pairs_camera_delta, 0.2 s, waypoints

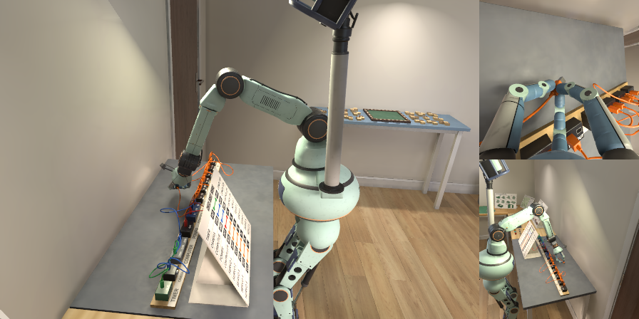R -286 118 1634, -33 46 82, 69 -48 54, 7, tips 0 -16 145, 3 2 144, -13 9 145. Base. Camera 843, 4 -91 -41

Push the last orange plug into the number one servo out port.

position x=+15 y=-15 z=-1 rotation rx=-13.0 ry=-9.3 rz=-6.3 grip=-7 thumb thumb_x=+0 thumb_y=+6 thumb_z=-3 index index_x=-1 index_y=+0 index_z=+0 middle middle_x=+7 middle_y=-7 middle_z=-4 | base forward=+0 left=+0 turn_left=+0.0
